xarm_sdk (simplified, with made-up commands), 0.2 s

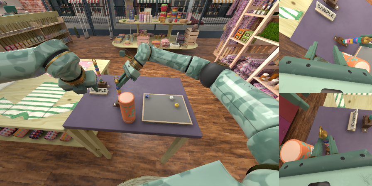R 533 -5 1149, -9 71 -70, 99 13 1, 19. L 476 130 1179, 45 2 -89, 3 -100 0, 47. Base. Camera 118 -19 1471, 70 -16 -70, -23 -97 0
right.set_servo_cartesian([533.2, -5.4, 1149.1, 179.5, -45.7, 97.9])
right.set_gripper_position(146)
left.set_servo_cartesian([475.6, 129.6, 1179.2, -179.7, -26.6, 1.7])
left.set_gripper_position(363)
base.move(0.0, 0.0, 0.0)

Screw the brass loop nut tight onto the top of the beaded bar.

right.set_servo_cartesian([533.3, -5.3, 1148.5, 179.4, -45.7, 97.9])
right.set_gripper_position(108)
left.set_servo_cartesian([478.8, 120.6, 1161.9, -180.5, -34.0, -16.1])
base.move(-0.1, 0.0, 0.0)
